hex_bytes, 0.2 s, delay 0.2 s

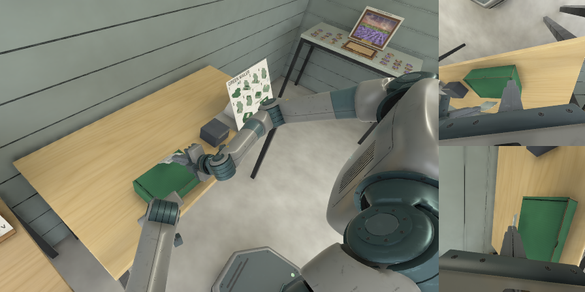R -66 727 589, -62 57 53, 44 82 -37, 0. L -95 761 391, -14 85 51, -71 27 -65, 0. Base. Camera 910, 11 73 68, 99 -14 0

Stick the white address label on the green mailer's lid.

7FA95B841800800800FFF800800800800800800FF6800800800
